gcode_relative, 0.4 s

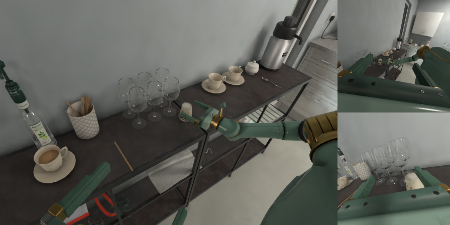R 397 -544 120, 91 -41 3, -41 -91 -9, 110. L 440 40 472, -28 -96 -7, -96 29 -8, 110. Camera 391 146 730, 11 -72 -69, -98 -20 5

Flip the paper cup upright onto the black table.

T1 G91 G1 X-43.5 Y-21.1 Z-44.1 A-2.8 B6.5 C-8.6 S110.0
